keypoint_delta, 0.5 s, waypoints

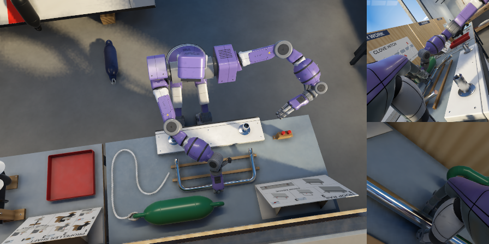R 152 1674 265, -1 100 2, 14 2 -99, 26, tips 15 25 124, 21 69 126, 4 64 126, -12 66 122. L 528 1505 652, -42 87 -27, 73 50 47, 96, tips 15 12 123, 21 -106 124, 4 -106 125, -13 -107 122. Base. Camera 1689, -3 93 37, 100 3 0

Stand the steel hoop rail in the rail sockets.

R500502502502501480497500516t501517496i499484497m500492498r500492500 L500500501500500498500499498t500500500i500500500m500500500 B500500500
